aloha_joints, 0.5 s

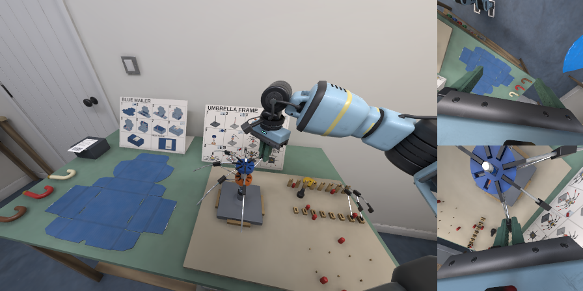R joints 119 44 -85 93 -86 99 -64, 534 -254 1026, -1 -1 -100, 92 39 -1, 8. L joints 17 123 36 86 124 -115 17, 371 466 1292, 0 0 -100, 0 100 0, 110. Torso joints 430. Base. Head -12 36. Camera 187 -18 1356, 79 -17 -59, -21 -98 0
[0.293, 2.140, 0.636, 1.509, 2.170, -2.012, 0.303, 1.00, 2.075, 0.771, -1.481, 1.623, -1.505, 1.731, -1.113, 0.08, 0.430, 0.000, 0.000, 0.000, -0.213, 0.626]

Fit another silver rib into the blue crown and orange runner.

[0.294, 2.140, 0.636, 1.509, 2.170, -2.012, 0.303, 1.00, 2.073, 0.771, -1.482, 1.625, -1.506, 1.730, -1.112, 0.20, 0.430, 0.000, 0.000, 0.000, -0.212, 0.625]
